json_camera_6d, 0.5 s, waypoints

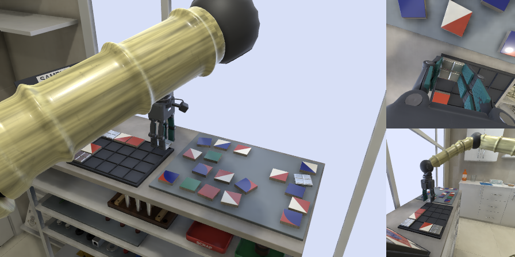R -99 36 1095, -1 87 49, -45 44 -78, 48. Camera 630, 1 -87 -50
{"arm": {"position": [-0.099, 0.036, 1.095], "rotation": [0.894, 0.226, -0.386, -0.448, 0.438, -0.780], "gripper": 0.048}}

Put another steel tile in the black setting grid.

{"arm": {"position": [-0.108, 0.039, 1.100], "rotation": [0.894, 0.228, -0.385, -0.447, 0.439, -0.779], "gripper": 0.043}}
